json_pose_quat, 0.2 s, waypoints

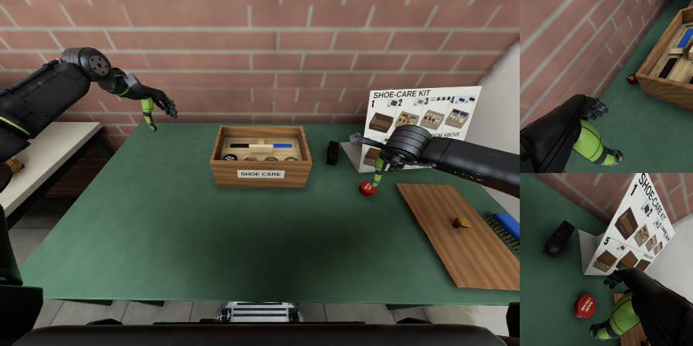R 473 -391 94, -8 -13 -99, 82 -57 1, 77, tips 15 1 124, 24 93 125, 7 93 126, -10 40 66, -21 39 60. L 630 328 200, 0 0 -100, -91 42 0, 75, tips 15 -2 125, 21 -92 125, 4 -92 125, -13 -92 122, -27 -92 108. Base. Head 0 49. Camera 101 -1 530, 66 0 -75, 0 -100 0
{"right": {"position": [0.473, -0.391, 0.094], "rotation": [0.039, 0.884, 0.460, -0.068], "gripper": 0.077, "thumb": [0.015, 0.001, 0.124], "index": [0.024, 0.093, 0.125], "middle": [0.007, 0.093, 0.126], "ring": [-0.010, 0.040, 0.066], "little": [-0.021, 0.039, 0.060]}, "left": {"position": [0.630, 0.328, 0.200], "rotation": [0.000, -0.538, 0.843, 0.002], "gripper": 0.075, "thumb": [0.015, -0.002, 0.125], "index": [0.021, -0.092, 0.125], "middle": [0.004, -0.092, 0.125], "ring": [-0.013, -0.092, 0.122], "little": [-0.027, -0.092, 0.108]}, "base": [0.000, 0.000, 0.000], "head": [-0.002, 0.851]}

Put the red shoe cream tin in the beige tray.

{"right": {"position": [0.473, -0.395, 0.085], "rotation": [0.040, 0.884, 0.461, -0.066], "little": [-0.021, 0.039, 0.059]}, "left": {"ring": [-0.013, -0.093, 0.122], "little": [-0.028, -0.094, 0.108]}}
